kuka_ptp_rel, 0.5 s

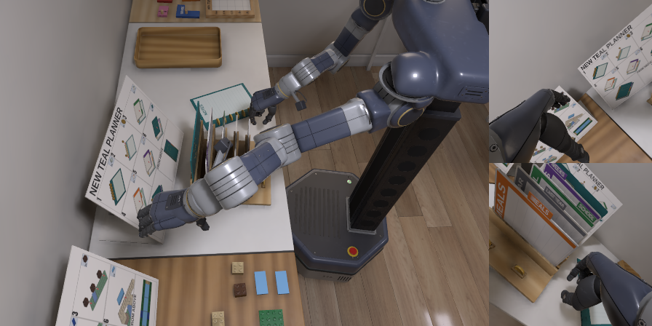R joints 28 18 -83 111 -10 -83 43, 397 16 88, 7 1 -100, 97 25 7, 10, tips 15 28 125, 15 64 126, 6 43 74, -10 40 66, -22 39 60. L joints 27 80 38 59 -12 -105 -52, 541 543 347, 0 0 -100, -100 1 0, 96, tips 15 12 123, 21 -106 124, 4 -106 125, -13 -107 122, -28 -104 102. Torso joints 582. Base. Camera 393 879 1075, 3 -57 -82, -99 -11 4

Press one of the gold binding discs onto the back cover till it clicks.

R: PTP_REL {A1 -22.42, A2 6.45, A3 9.41, A4 -6.61, A5 -1.77, A6 -7.41, A7 15.38}
R: GRIP(0.0)
R: SET_thumb({thumb_x 0.6, thumb_y 5.2, thumb_z 0.8})
R: SET_index({index_x -0.1, index_y -4.2, index_z 0.7})
R: SET_middle({middle_x -1.0, middle_y 0.0, middle_z 0.3})
R: SET_ring({ring_x 0.1, ring_y 0.8, ring_z 0.3})
R: SET_little({little_x 0.2, little_y 0.3, little_z 0.3})
L: PTP_REL {A1 -0.02, A2 -0.01, A3 0.00, A4 0.07, A5 0.00, A6 -0.04, A7 0.00}
